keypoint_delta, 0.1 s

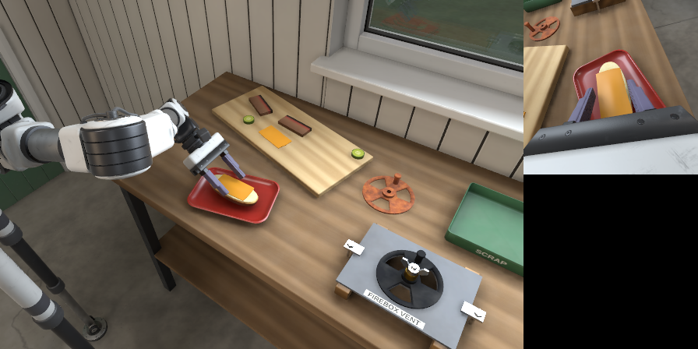R -98 691 658, 63 64 -44, -57 1 -82, 58. Base. Camera 746, -2 71 70, 100 3 0

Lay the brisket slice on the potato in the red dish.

R497483508
